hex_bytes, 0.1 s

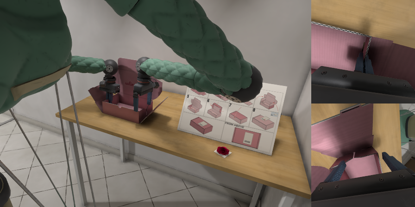R -53 478 945, -4 100 -8, -52 -9 -85, 109. L -254 525 1057, -6 99 -13, -90 0 44, 2. Base. Camera 562, 1 44 90, 100 -3 0

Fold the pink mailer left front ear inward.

7FB80381B85D7FD81D012800800800800800800FF8800800800
